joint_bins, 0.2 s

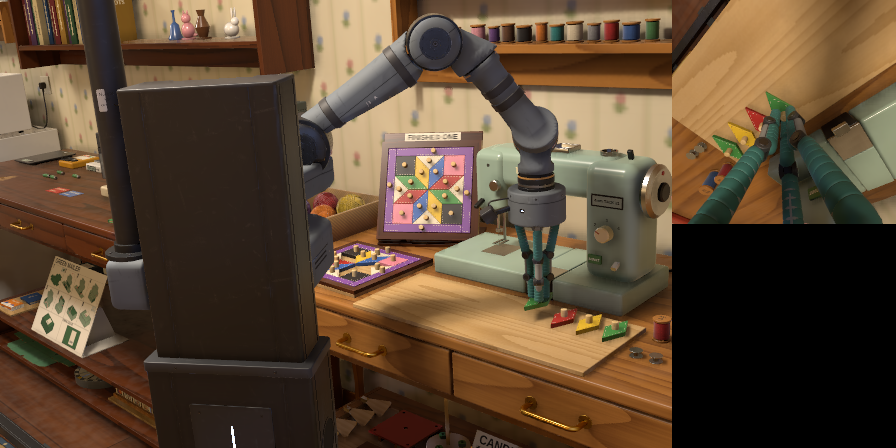R joints 11 68 49 95 -10 42 -62, 295 -432 813, 1 -1 -100, 47 88 0, 11. Torso joints 736. Base. Camera -1140 -462 1376, 93 26 -28, 25 -97 -8

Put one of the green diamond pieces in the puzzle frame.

122 127 118 136 125 132 122 2 128 128 128 128
